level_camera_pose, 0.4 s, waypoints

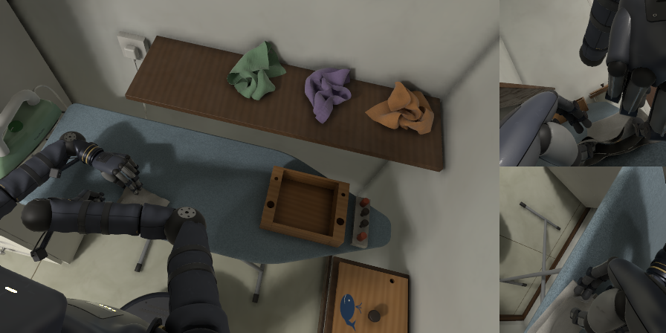R -324 916 318, 76 65 11, -58 58 58, 18, tips 15 30 124, 24 63 125, 6 63 125, -10 40 65, -21 39 59. L -280 918 400, 61 66 -44, -66 73 18, 18, tips 15 -30 124, 24 -63 126, 6 -63 125, -10 -40 66, -22 -39 59. Base. Camera 1833, 6 88 47, 100 -7 0
R419729329576565511442558558018t500500500i500500500m500500500r500500500l500500500 L430730350561566456434573518018t500500500i500500500m500500500r500500500l500500500 B500500500

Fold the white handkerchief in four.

R416729330572568512439555557018l501500499 L427729351561566456434573518018i500499500l500501500
